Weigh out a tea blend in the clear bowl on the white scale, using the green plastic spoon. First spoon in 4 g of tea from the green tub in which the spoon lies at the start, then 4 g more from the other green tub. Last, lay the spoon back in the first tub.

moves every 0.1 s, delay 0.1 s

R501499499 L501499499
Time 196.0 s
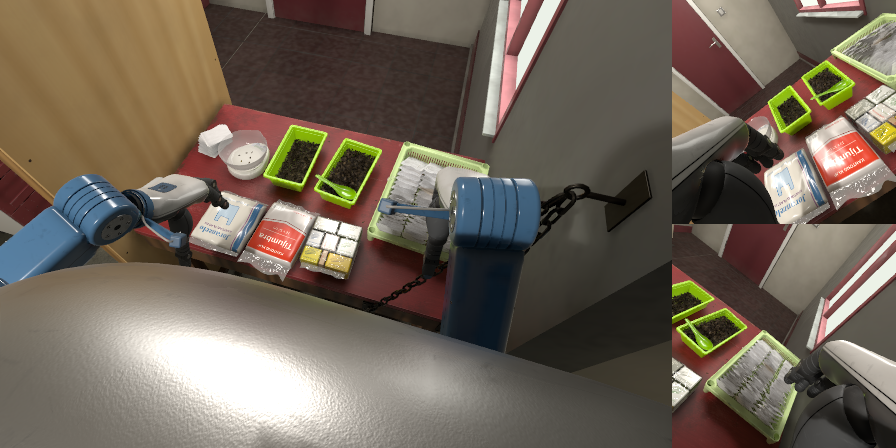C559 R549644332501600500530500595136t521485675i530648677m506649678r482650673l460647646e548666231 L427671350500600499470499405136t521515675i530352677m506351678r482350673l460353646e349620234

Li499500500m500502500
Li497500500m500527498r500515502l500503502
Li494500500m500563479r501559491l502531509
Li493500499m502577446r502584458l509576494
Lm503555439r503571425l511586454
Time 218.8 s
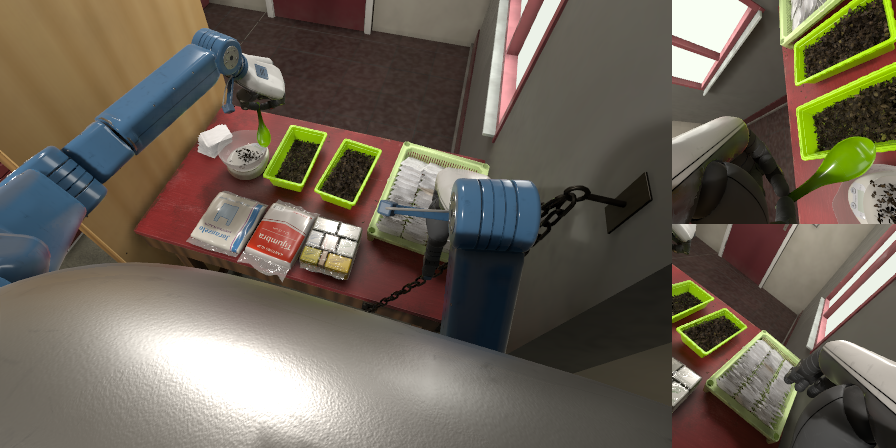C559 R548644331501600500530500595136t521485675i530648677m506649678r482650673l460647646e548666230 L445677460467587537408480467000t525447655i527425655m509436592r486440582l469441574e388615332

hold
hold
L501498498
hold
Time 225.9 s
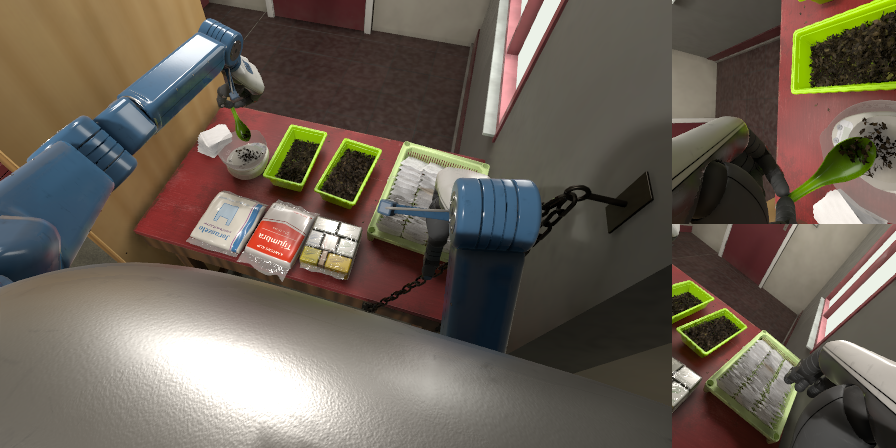C559 R548644331501600500530500595136t521485675i530648677m506649678r482650673l460647646e548666230 L417683471440579513433459439000t525447655i527425655m509436592r486440582l469441574e398609342

L484490498511494509500
L498489492514496511500
L505489489516497512500
L509489487516498513500
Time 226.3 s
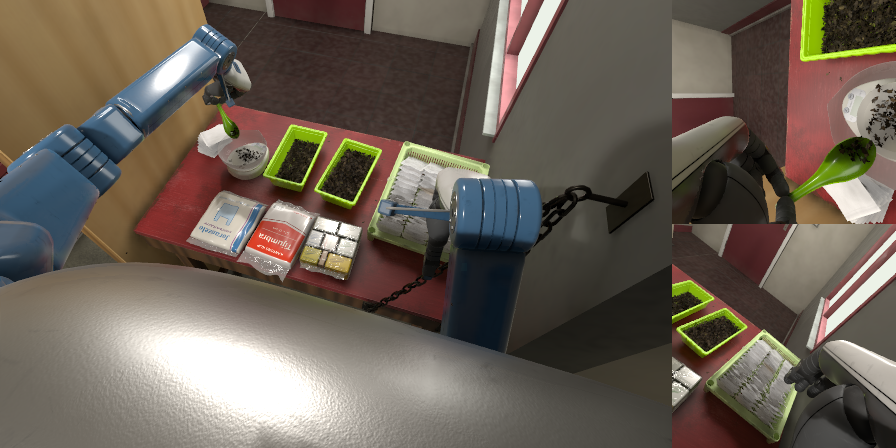C559 R549644331501600500530500595136t521485675i530648677m506649678r482650673l460647646e548666230 L410680471432571518442462428000t525447655i527425655m509436592r486440582l469441574e393611338

L509490487516498513500
L510492487516497513500e500512490
L510493486516497514500
L511493486516497514500
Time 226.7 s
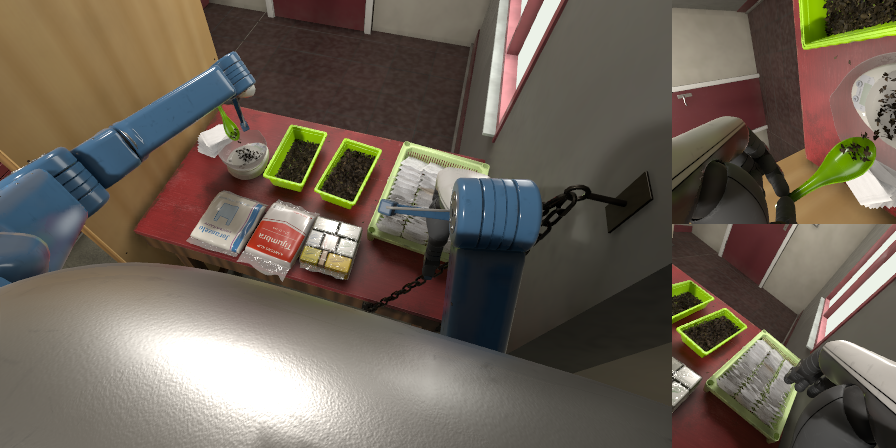C559 R549644331501600500530500595136t521485675i530648677m506649678r482650673l460647646e548666230 L412675467419551530452472417000t525447655i527425655m509436592r486440582l469441574e388617331

L512495486516497514500
L512496486516497514500
L512497485516497514500
L512499486515497512500
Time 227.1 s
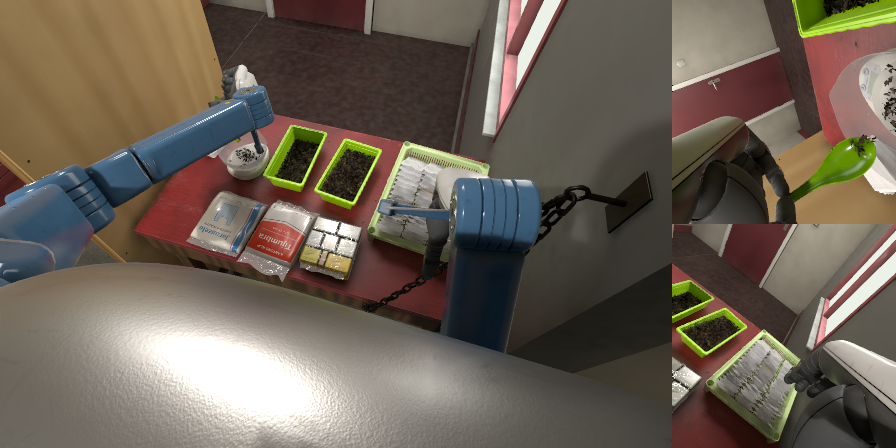C559 R548644331501600500530500595136t521485675i530648677m506649678r482650673l460647646e548666230 L414672463411532534459481411000t525447655i527425655m509436592r486440582l469441574e390621328

L510500488513497511500
L508499491509498509500
L507499493506499506500
hold
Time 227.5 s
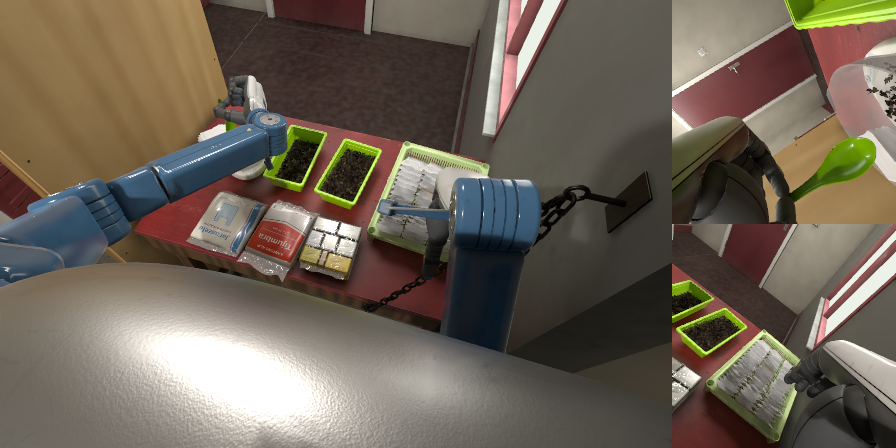C559 R548644331501600500530500595136t521485675i530648677m506649678r482650673l460647646e547666230 L417671459407513535464492407000t525447655i527425655m509436592r486440582l469441574e395627327

hold
L501498499500500501500
hold
L501497499499500499500
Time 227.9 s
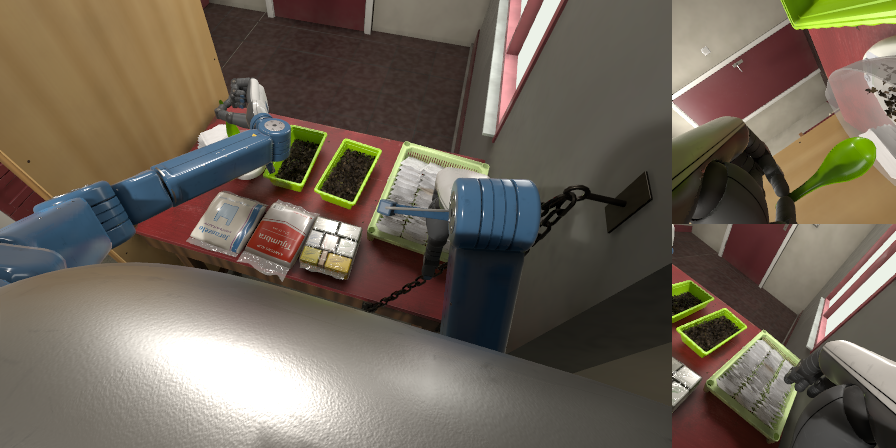C559 R548644331501600500530500595136t521485675i530648677m506649678r482650673l460647646e547666230 L417671458407510535465494407000t525447655i527425655m509436592r486440582l469441574e396627327

L500496499497501497500
L498494501493502494500
L497494502490503492500
L496493503488504489500e484485504
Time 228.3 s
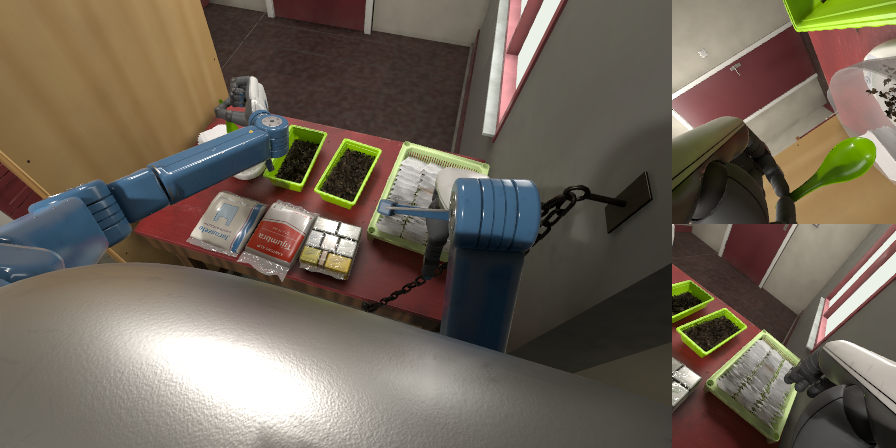C559 R548644331501600500530500595136t521485675i530648677m506649678r482650673l460647646e547666230 L417671458408515535463490408000t525447655i527425655m509436592r486440582l469441574e394626326

L497494503487504487500
L497493504486505486500
L500495504485505486500
L502496503486507487500
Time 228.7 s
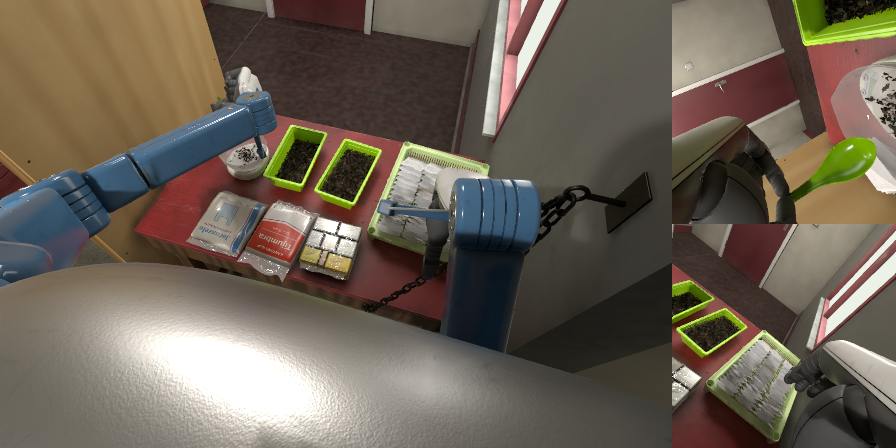C559 R548644331501600500530500595136t521485675i530648677m506649678r482650673l460647646e548666230 L416671460415538536454479414000t525447655i527425655m509436592r486440582l469441574e386619328

L508497502487509487500
L513499500488511488500
L517499500489512488500
L520501499489513488500
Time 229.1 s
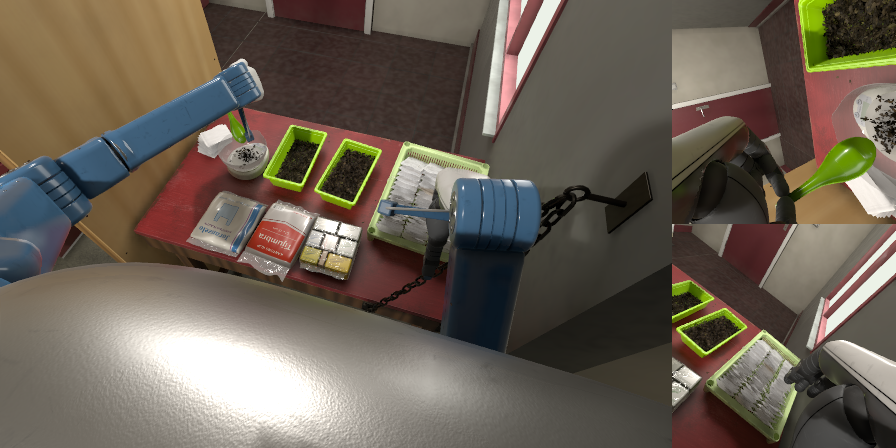C559 R549644331501600500530500595136t521485675i530648677m506649678r482650673l460647646e548666230 L420672461426556537442473423000t525447655i527425655m509436592r486440582l469441574e382615328

L521501499489514488500
L522503499489514488500
L523503499489514489500
L524504498489514489500
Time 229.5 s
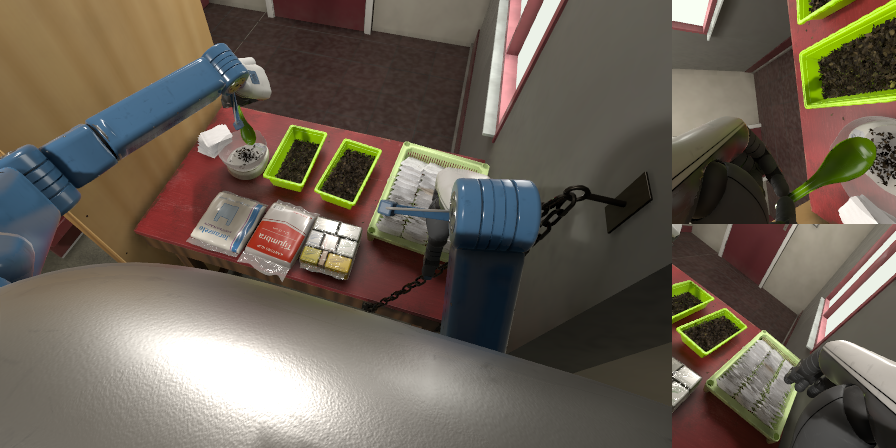C559 R549644331501600500530500595136t521485675i530648677m506649678r482650673l460647646e548666230 L431674462445573540423473443000t525447655i527425655m509436592r486440582l469441574e380609331

L524504497490514489500
L522503498491513489500
L520503497492511490500
L515501498494508493500
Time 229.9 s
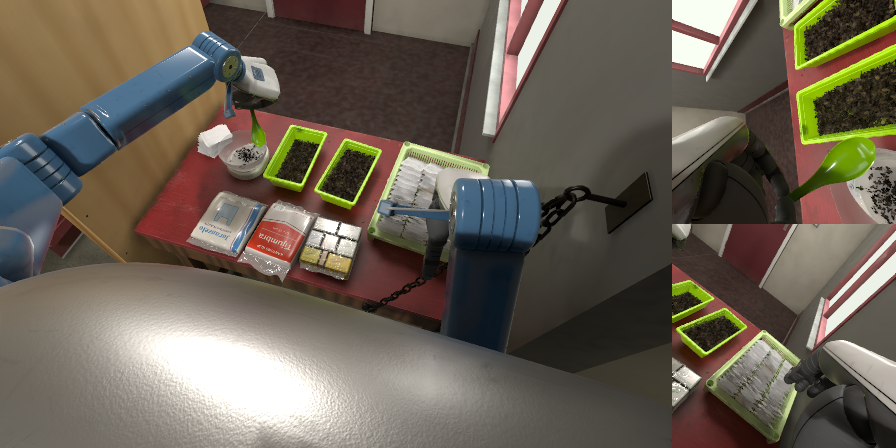C559 R549644331501600500530500595136t521485675i530648677m506649678r482650673l460647646e548666230 L440677461461583539411477460000t525447655i527425655m509436592r486440582l469441574e381608333

L510500498496505496500
L505500498
L502499498499501499500
hold
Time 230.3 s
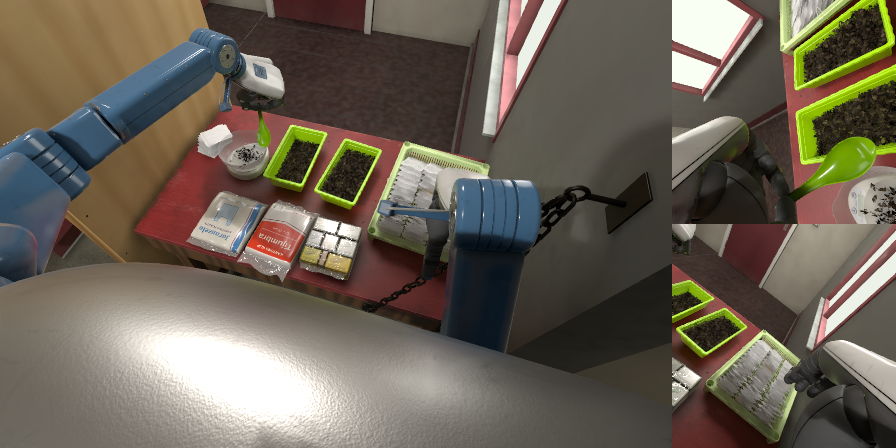C559 R549644331501600500530500595136t521485675i530648677m506649678r482650673l460647646e548666230 L445678461470588537407481469000t525447655i527425655m509436592r486440582l469441574e384608335

hold
hold
L506500502500501500500
L512501507501503502500
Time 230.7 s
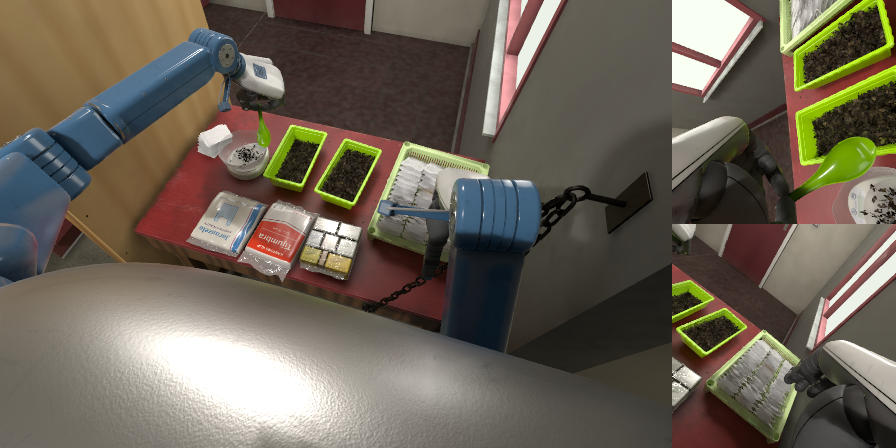C559 R549644331501600500530500595136t521485675i530648677m506649678r482650673l460647646e548666230 L445678461471588537407482469000t525447655i527425655m509436592r486440582l469441574e384608335

L523503514502506504500
L532504520504509505500
L541508523505512506500
L544512523507513508500
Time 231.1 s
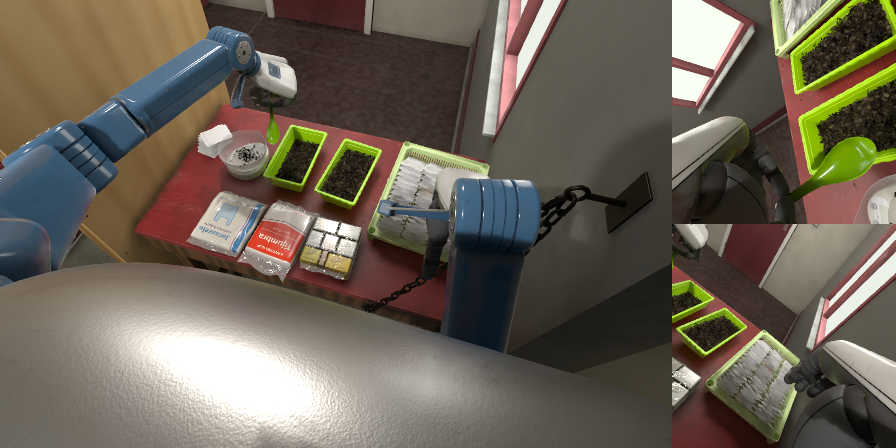C559 R549644331501600500530500595136t521485675i530648677m506649678r482650673l460647646e548666230 L457680469470585543405477480000t525447655i527425655m509436592r486440582l469441574e398609342

L542517517509512508500
L536521510510510506500
L526525502510508504500
L517527496509505503500
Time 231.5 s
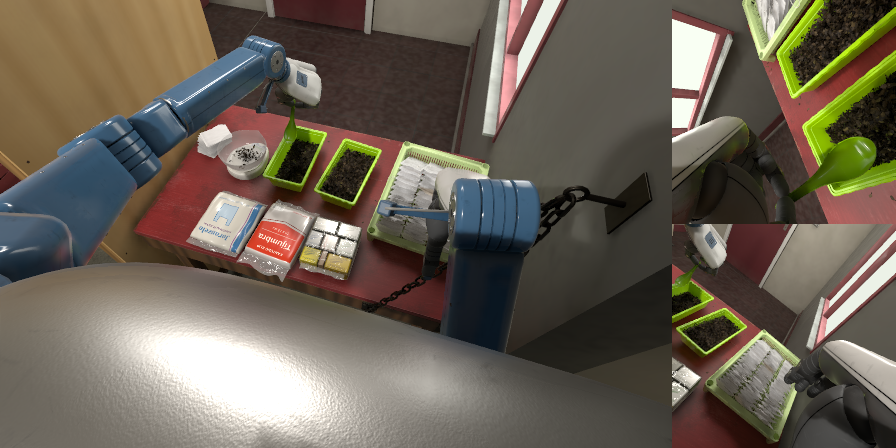C559 R548644331501600500530500595136t521485675i530648677m506649678r482650673l460647646e547666230 L471688476470577557405470490000t525447655i527425655m509436592r486440582l469441574e411612345

L507527491507503501500
L502523488
L499521486
L498518485
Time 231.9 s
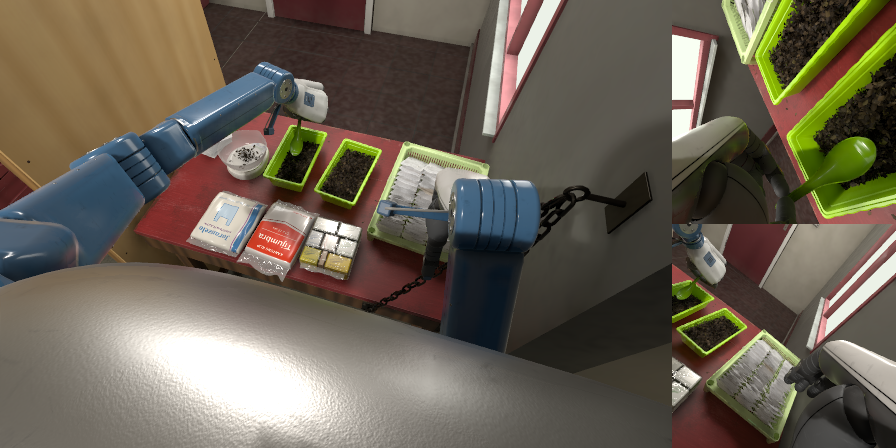C559 R548644331501600500530500595136t521485675i530648677m506649678r482650673l460647646e547666230 L473698473471573562405469491000t525447655i527425655m509436592r486440582l469441574e411616342

L498515484499500500500
L498510484498501500500
L498506484496501499500
L497504484495501499500
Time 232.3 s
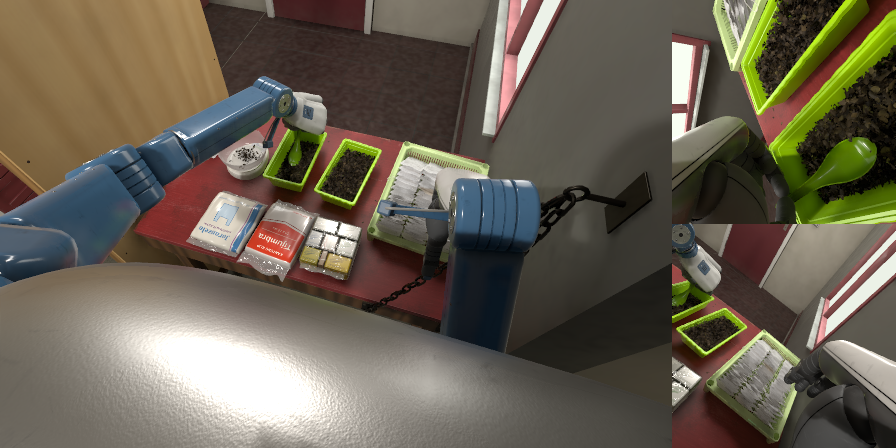C559 R548644331501600500530500595136t521485675i530648677m506649678r482650673l460647646e547666230 L472704468471574561405469492000t525447655i527425655m509436592r486440582l469441574e409620339

L497503484494501499500
L498503484494501499500
L497503484494500499500
L497503484494500500500
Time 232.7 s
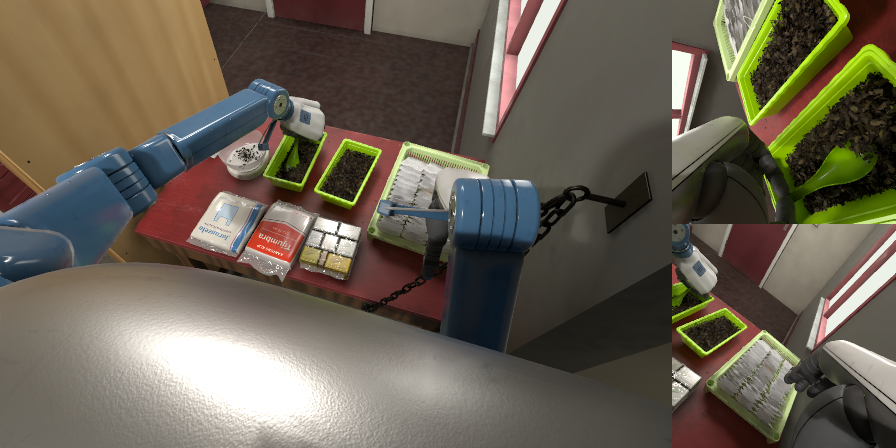C559 R548644331501600500530500595136t521485675i530648677m506649678r482650673l460647646e547666230 L471706461473580554404471496000t525447655i527425655m509436592r486440582l469441574e405620337

L498502484494501500500
L499500485494501500500
L498497487495500501500
L499493490496499503500
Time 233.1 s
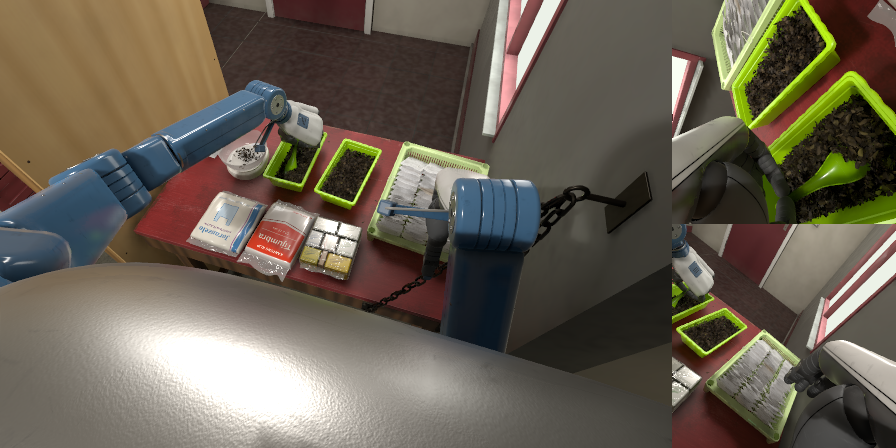C559 R548644331501600500530500595136t521485675i530648677m506649678r482650673l460647646e547666230 L470708455474583549405470499000t524447655i527425655m509436592r486440582l469441574e403620337

L501487494497498505500e503492508
L502481497498497506500e504490510
L501477499499496506500e504489510
L500474499499495506500
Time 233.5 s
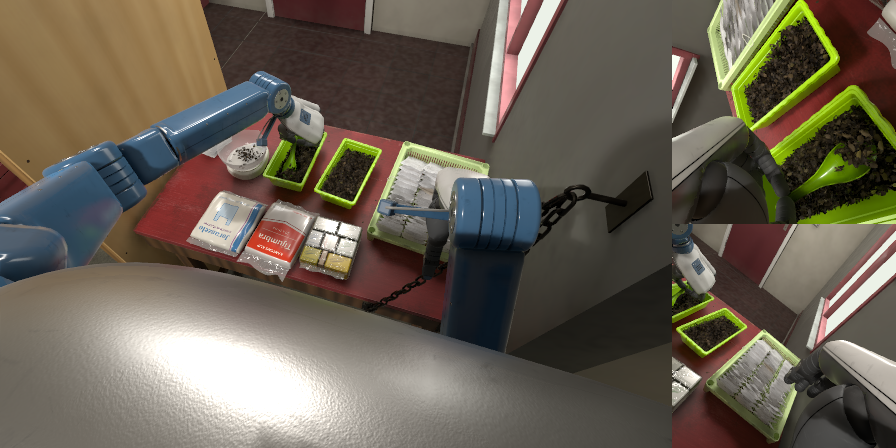C559 R548644331501600500530500595136t521485675i530648677m506649678r482650673l460647646e547666230 L469701453466582545407463497000t525447655i527425655m509436592r486440582l469441574e402616339

L497473499499495505500
L495475499499495503500
L495480500499496502500
L497486499499497501500
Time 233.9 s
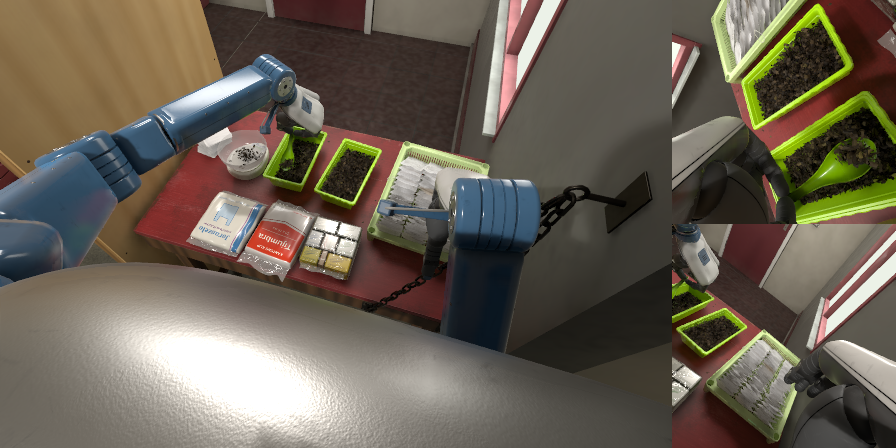C559 R548644331501600500530500595136t521485675i530648677m506649678r482650673l460647646e547666230 L467693453460581543409459492000t525447655i527425655m509436592r486440582l469441574e401613341

L499492499499498500500
L500496499
hold
hold
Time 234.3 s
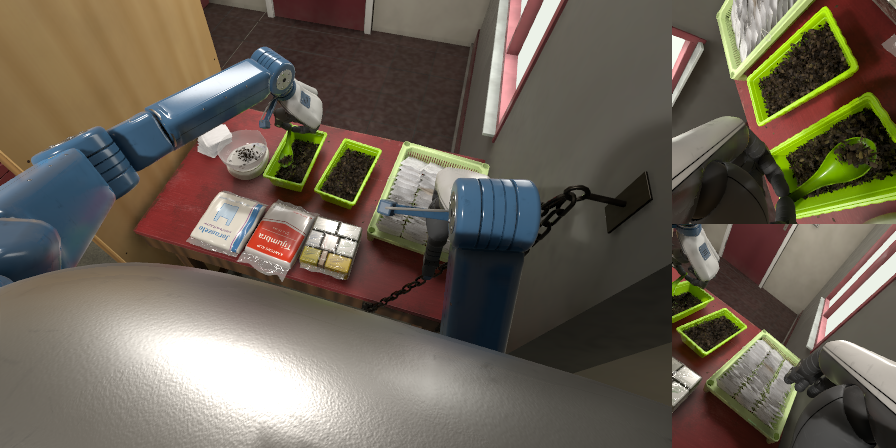C559 R548644331501600500530500595136t521485675i530648677m506649678r482650673l460647646e547666230 L467690453459582541409459490000t525447655i527425655m509436592r486440582l469441574e400612341

hold
hold
hold
hold
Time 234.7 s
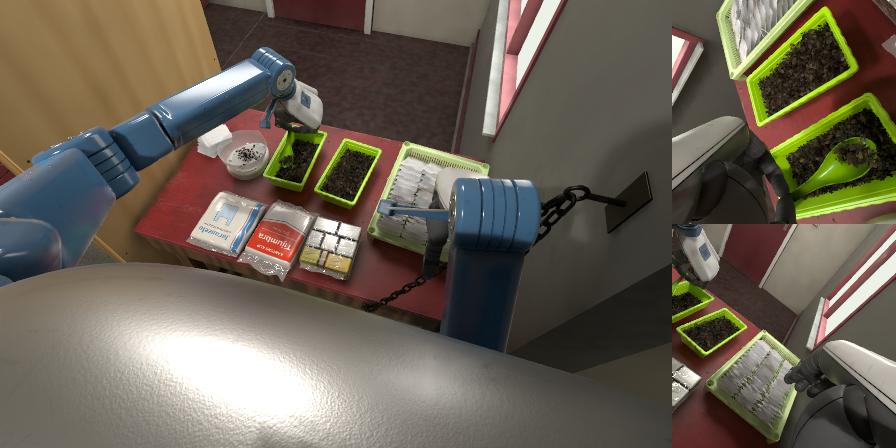C559 R548644331501600500530500595136t521485675i530648677m506649678r482650673l460647646e547666230 L467690453459581541409459490000t525447655i527425655m509436592r486440582l469441574e400612341

L495496501499498501500
L488494503499495501500
L477491508498491500500
L467489510497488500500
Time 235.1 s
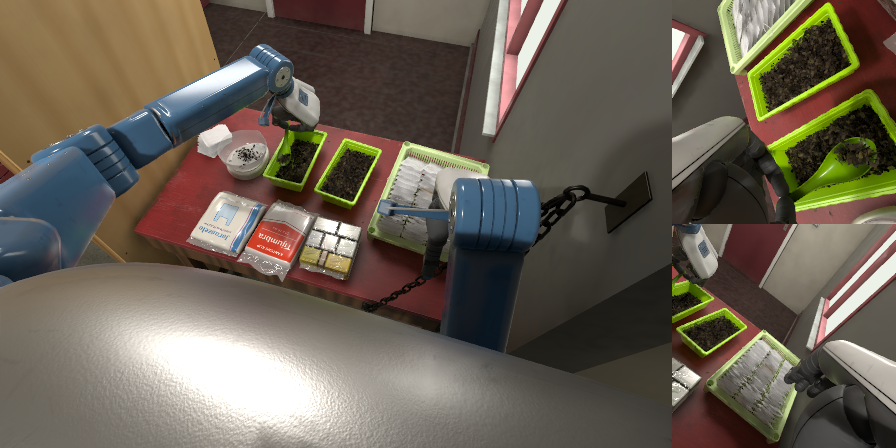C559 R548644331501600500530500595136t521485675i530648677m506649678r482650673l460647646e547666230 L462689454456582537410458485000t525447655i527425655m509436592r486440582l469441574e400611342

L455487513497485501500
L449489513499483501500
L445492512501482502500
L444494510503483502500
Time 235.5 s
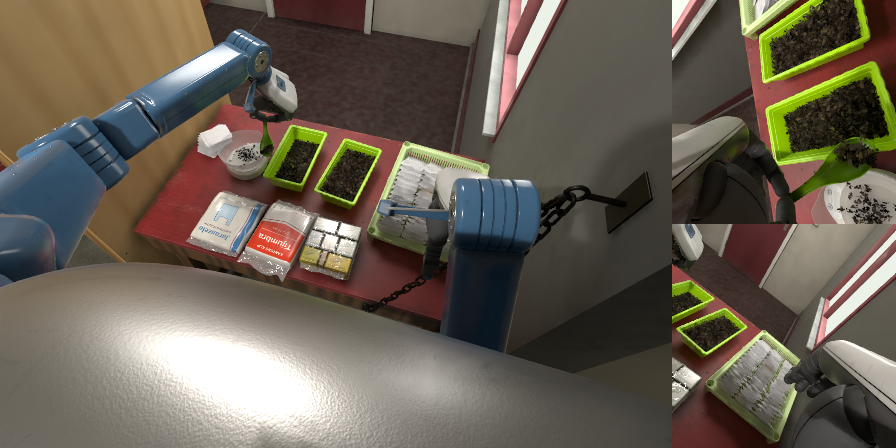C559 R548644331501600500530500595136t521485675i530648677m506649678r482650673l460647646e547666230 L445686459449583525415457469000t525447655i527425655m509436592r486440582l469441574e397608342

L444494509505483502500
L444495508505483502500e486494496
L449494506506484503500e487494496
L455493504507486504500e487496495
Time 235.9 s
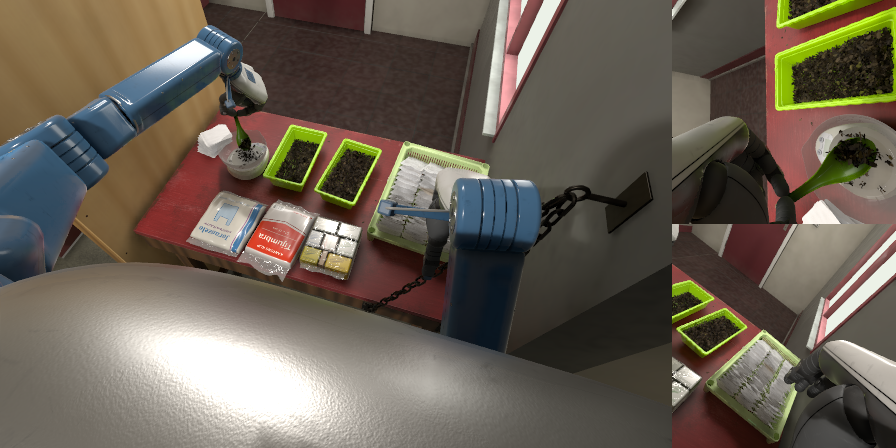C559 R548644331501600500530500595136t521485675i530648677m506649678r482650673l460647646e548666230 L421684462443580515426458447000t525447655i527425655m509436592r486440582l469441574e391606340

L467492500510488506500e487500492
L480490497512491508500
L494489492514494511500
L503489489515496512500
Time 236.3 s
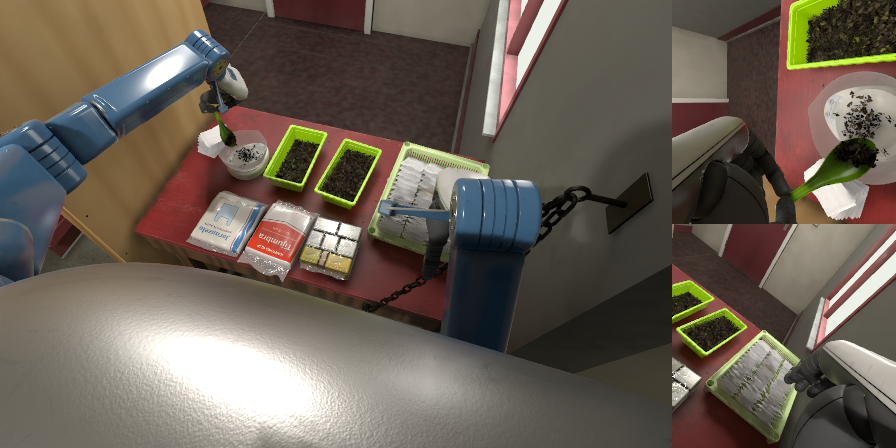C559 R549644331501600500530500595136t521485675i530648677m506649678r482650673l460647646e548666230 L408681463434573516440461431000t525447655i527425655m509436592r486440582l469441574e384605336

L508489487516497513500
L509490487517498514500
L510492486517498514500
L510493486516497514500
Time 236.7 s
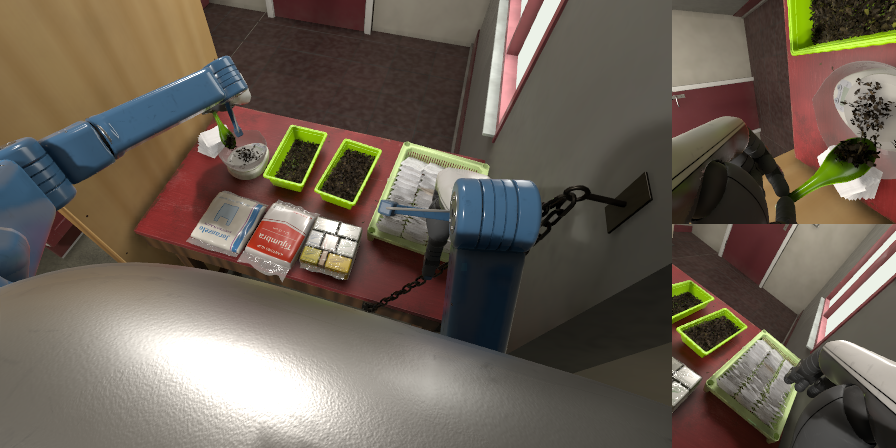C559 R549644331501600500530500595136t521485675i530648677m506649678r482650673l460647646e548666230 L409676459422556527449469420000t525447655i527425655m509436592r486440582l469441574e379608331

L511493486516497514500
L512495486516497514500
L512497485516497514500
L511497485516497514500e517517500
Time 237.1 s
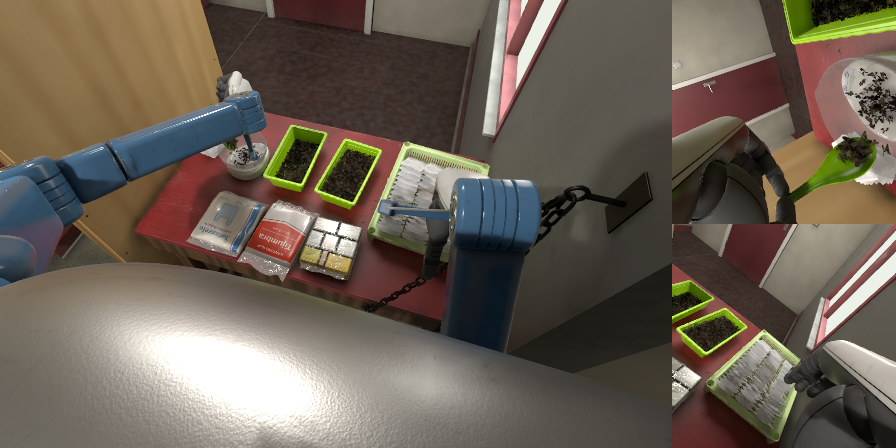C559 R549644331501600500530500595136t521485675i530648677m506649678r482650673l460647646e548666230 L412673455413535533458480412000t525447655i527425655m509436592r486440582l469441574e381614328

L512498486515497513500e518515501
L510498489513497512500
L508500491509498509500
L506500493506499506500
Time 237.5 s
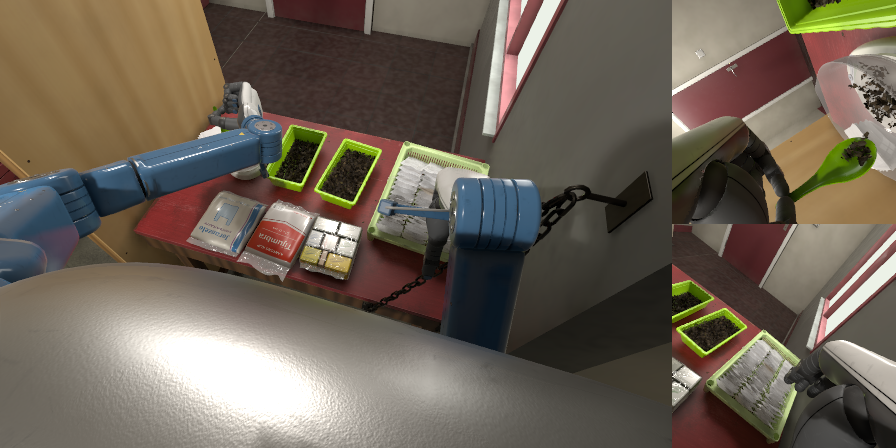C559 R548644331501600500530500595136t521485675i530648677m506649678r482650673l460647646e547666230 L415671450407513534464492407000t525447655i527425655m509436592r486440582l469441574e387620327

L504499495
hold
L502499498500500501500
L501499499
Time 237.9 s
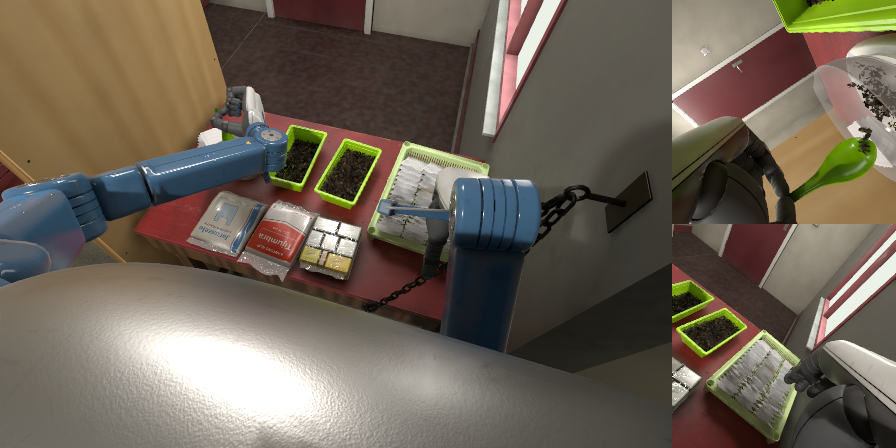C559 R548644331501600500530500595136t521485675i530648677m506649678r482650673l460647646e548666230 L416671449407510534465493407000t525447655i527425655m509436592r486440582l469441574e388621327

L501498501499500499500
L500496503497501497500
L499494507493502494500
L498493510490503492500
